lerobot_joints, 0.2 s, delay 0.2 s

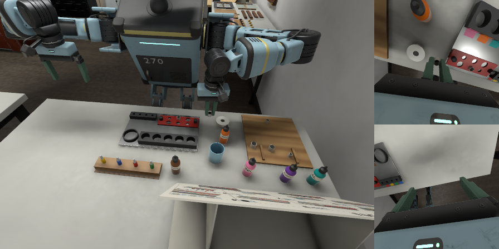R joints 135 66 -80 126 -70 106 -117, 380 -294 189, 0 0 -100, 0 -100 0, 110. L joints 134 57 -101 132 -83 86 -99, 382 231 73, 0 0 -100, 12 -99 0, 15. Torso joints 383. Base. Camera 925 183 543, -70 -5 -71, -10 100 2
{"right_j1.pos": 134.7, "right_j2.pos": 66.0, "right_j3.pos": -79.9, "right_j4.pos": 125.8, "right_j5.pos": -69.6, "right_j6.pos": 105.6, "right_j7.pos": -116.7, "right_grip.pos": 100, "left_j1.pos": 133.7, "left_j2.pos": 57.3, "left_j3.pos": -101.5, "left_j4.pos": 132.3, "left_j5.pos": -83.5, "left_j6.pos": 85.7, "left_j7.pos": -99.3, "left_grip.pos": 13, "t1.pos": 383.3, "forward.pos": 0.0, "left.pos": 0.0, "turn_left.pos": 0.0}

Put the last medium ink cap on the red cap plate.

{"right_j1.pos": 134.6, "right_j2.pos": 66.0, "right_j3.pos": -79.9, "right_j4.pos": 125.9, "right_j5.pos": -69.7, "right_j6.pos": 105.5, "right_j7.pos": -116.7, "right_grip.pos": 100, "left_j1.pos": 131.5, "left_j2.pos": 39.1, "left_j3.pos": -100.5, "left_j4.pos": 125.6, "left_j5.pos": -83.5, "left_j6.pos": 82.2, "left_j7.pos": -89.4, "left_grip.pos": 0, "t1.pos": 383.8, "forward.pos": 0.0, "left.pos": 0.0, "turn_left.pos": 0.0}
